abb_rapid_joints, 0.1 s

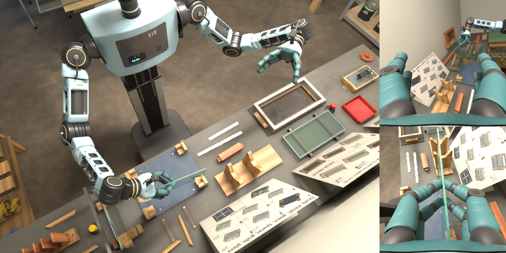R joints 43 32 -23 78 85 -84 32, 583 -156 314, 17 75 -64, 98 -22 0, 0, tips 18 -5 130, 19 7 131, -19 7 130, -19 -5 130. L joints 19 35 36 95 -70 98 -153, 468 361 495, 47 -88 -7, -87 -44 -23, 112, tips 19 66 131, 19 -66 131, -19 -66 131, -19 66 131. Torso joints 903. Base. Camera 789 -185 1210, -37 21 -90, 50 87 0
T_ROB_R: MoveAbsJ [43.0,31.7,-23.0,78.1,85.1,-84.1,31.7], vmax, fine, tool0;
T_ROB_R: g_MoveTo 0.0;
T_ROB_R: Set_thumb [18.5,-5.2,130.0];
T_ROB_R: Set_index [18.6,6.6,130.6];
T_ROB_R: Set_middle [-18.6,6.9,130.4];
T_ROB_R: Set_ring [-18.6,-5.1,129.9];
T_ROB_L: MoveAbsJ [18.9,34.7,36.4,95.2,-70.1,97.8,-153.2], vmax, fine, tool0;
T_ROB_L: g_MoveTo 111.7;
T_ROB_L: Set_thumb [18.6,66.1,131.0];
T_ROB_L: Set_index [18.6,-66.1,131.0];
T_ROB_L: Set_middle [-18.6,-66.1,131.0];
T_ROB_L: Set_ring [-18.6,66.2,131.0];
Set_torso [903.0];
Set_base [0.0,0.0,0.0];

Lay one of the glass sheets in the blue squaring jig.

T_ROB_R: MoveAbsJ [46.2,27.9,-25.6,65.7,86.6,-87.8,17.3], vmax, fine, tool0;
T_ROB_R: Set_thumb [18.5,22.9,110.9];
T_ROB_R: Set_index [18.6,-34.2,92.7];
T_ROB_R: Set_middle [-18.6,-33.3,94.9];
T_ROB_R: Set_ring [-18.6,32.6,96.2];
T_ROB_L: MoveAbsJ [18.8,34.7,36.5,95.3,-69.9,97.9,-153.2], vmax, fine, tool0;
Set_base [-0.1,-0.1,0.0];
